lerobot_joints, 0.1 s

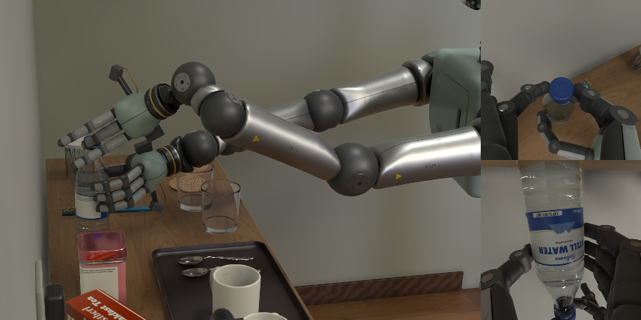R joints 78 -15 -67 27 -5 -15 -26, 891 203 112, 86 47 -19, -48 88 0, 52, tips 0 -38 144, 23 31 146, 0 32 146, -23 32 146. L joints 77 5 14 47 -53 -66 110, 888 205 215, 76 -35 -55, -42 -91 -1, 25, tips 0 23 144, 23 -84 142, 0 -20 146, -23 -89 140. Torso joints 514. Camera 772 1621 700, -10 -93 -35, -99 10 3
{"right_j1.pos": 78.2, "right_j2.pos": -15.1, "right_j3.pos": -67.4, "right_j4.pos": 27.1, "right_j5.pos": -5.3, "right_j6.pos": -15.4, "right_j7.pos": -26.4, "right_grip.pos": 41, "right_thumb_x.pos": 0.0, "right_thumb_y.pos": -38.0, "right_thumb_z.pos": 144.4, "right_index_x.pos": 23.0, "right_index_y.pos": 31.4, "right_index_z.pos": 146.0, "right_middle_x.pos": 0.0, "right_middle_y.pos": 31.6, "right_middle_z.pos": 145.8, "right_ring_x.pos": -23.0, "right_ring_y.pos": 31.6, "right_ring_z.pos": 146.2, "left_j1.pos": 76.9, "left_j2.pos": 4.8, "left_j3.pos": 14.0, "left_j4.pos": 47.1, "left_j5.pos": -52.7, "left_j6.pos": -66.4, "left_j7.pos": 110.2, "left_grip.pos": 19, "left_thumb_x.pos": 0.0, "left_thumb_y.pos": 22.7, "left_thumb_z.pos": 144.5, "left_index_x.pos": 23.0, "left_index_y.pos": -84.0, "left_index_z.pos": 142.4, "left_middle_x.pos": 0.0, "left_middle_y.pos": -19.5, "left_middle_z.pos": 145.8, "left_ring_x.pos": -23.0, "left_ring_y.pos": -89.0, "left_ring_z.pos": 140.1, "t1.pos": 514.4}

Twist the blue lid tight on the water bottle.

{"right_j1.pos": 78.1, "right_j2.pos": -14.9, "right_j3.pos": -67.3, "right_j4.pos": 27.4, "right_j5.pos": -5.2, "right_j6.pos": -15.4, "right_j7.pos": -26.2, "right_grip.pos": 30, "right_thumb_x.pos": 0.0, "right_thumb_y.pos": -17.6, "right_thumb_z.pos": 139.9, "right_index_x.pos": 23.0, "right_index_y.pos": 20.1, "right_index_z.pos": 143.5, "right_middle_x.pos": 0.0, "right_middle_y.pos": 20.2, "right_middle_z.pos": 143.5, "right_ring_x.pos": -23.0, "right_ring_y.pos": 20.1, "right_ring_z.pos": 144.0, "left_j1.pos": 79.7, "left_j2.pos": 5.8, "left_j3.pos": 16.6, "left_j4.pos": 40.9, "left_j5.pos": -55.4, "left_j6.pos": -64.9, "left_j7.pos": 106.7, "left_grip.pos": 8, "left_thumb_x.pos": 0.0, "left_thumb_y.pos": 18.7, "left_thumb_z.pos": 143.5, "left_index_x.pos": 23.0, "left_index_y.pos": -85.0, "left_index_z.pos": 142.4, "left_middle_x.pos": 0.0, "left_middle_y.pos": -13.5, "left_middle_z.pos": 144.8, "left_ring_x.pos": -23.0, "left_ring_y.pos": -89.7, "left_ring_z.pos": 139.4, "t1.pos": 514.3}
